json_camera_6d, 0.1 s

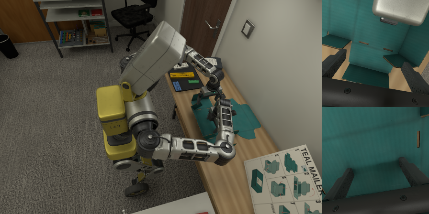R 313 108 1067, -6 58 81, 25 80 -55, 90. L 288 -39 1081, -2 58 82, -97 20 -16, 110. Base. Camera 919, 7 -58 -81
{"right": {"position": [0.313, 0.108, 1.067], "rotation": [0.968, -0.168, 0.188, 0.246, 0.796, -0.554], "gripper": 0.090}, "left": {"position": [0.288, -0.039, 1.081], "rotation": [0.260, 0.791, -0.554, -0.965, 0.202, -0.165], "gripper": 0.110}, "base": [0.000, 0.000, 0.000]}

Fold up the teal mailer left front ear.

{"right": {"position": [0.311, 0.118, 1.077], "rotation": [0.965, -0.168, 0.203, 0.254, 0.796, -0.549], "gripper": 0.090}, "left": {"position": [0.307, -0.035, 1.099], "rotation": [0.258, 0.792, -0.553, -0.965, 0.232, -0.119], "gripper": 0.110}, "base": [0.000, 0.000, 0.000]}
